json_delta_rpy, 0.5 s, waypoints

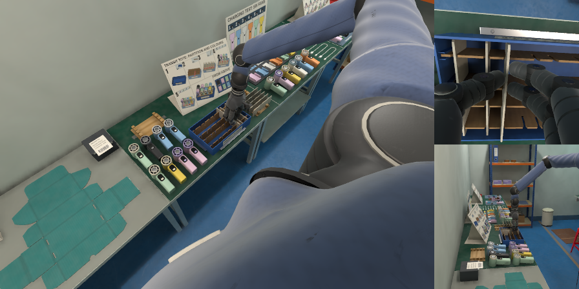R 609 -585 880, 0 6 -100, -10 99 6, 3, tips 0 -14 176, 15 12 178, -15 12 177. Base. Camera 110 -56 1721, 43 -35 -83, -64 -77 0

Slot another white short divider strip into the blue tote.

{"arm": {"position": {"x": -1.5, "y": 11.9, "z": 16.4}, "rotation": {"roll": -4.1, "pitch": -0.4, "yaw": -0.3}, "grip": 0.05, "thumb": {"thumb_x": 0.0, "thumb_y": -2.0, "thumb_z": 0.0}, "index": {"index_x": 0.0, "index_y": 2.1, "index_z": 0.0}, "middle": {"middle_x": 0.0, "middle_y": 3.1, "middle_z": 0.6}}}
